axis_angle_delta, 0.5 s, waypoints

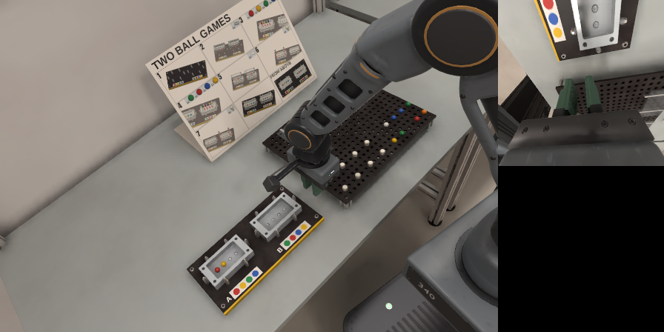R 197 -343 50, -1 -1 -100, 17 -99 0, 17. Base. Camera 459 50 751, -19 -59 -78, -83 52 -19

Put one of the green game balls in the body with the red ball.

position: -19.0 -0.5 0.4; rotation: 0.17 -0.98 0.01 17.6
base: 0.0 0.0 0.0
